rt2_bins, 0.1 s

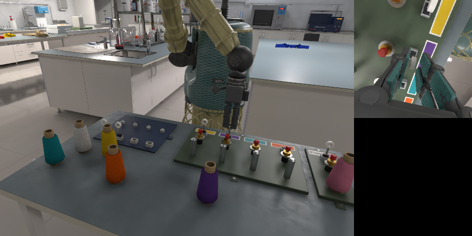R 601 41 95, 0 0 -100, -98 20 0, 22. Camera 1363 -63 455, -90 -12 -43, -14 99 3

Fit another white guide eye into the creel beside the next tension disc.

0 129 122 141 128 128 128 206
